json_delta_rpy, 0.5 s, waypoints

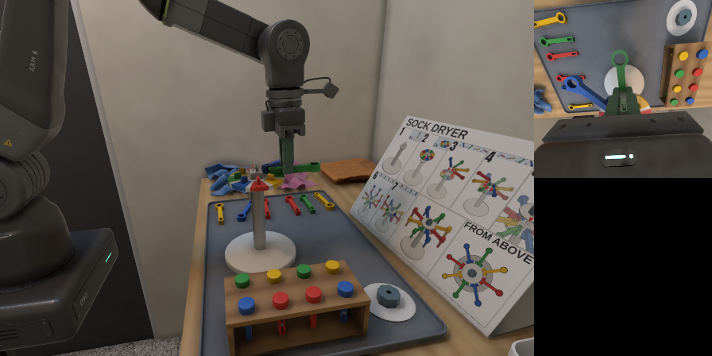R 580 1 208, 1 0 -100, 1 -100 0, 11. Base. Camera 461 -539 396, 13 92 -36, 99 -16 -4

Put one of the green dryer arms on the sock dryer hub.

{"arm": {"position": {"x": 0.2, "y": 0.8, "z": -2.7}, "grip": 0.22}}
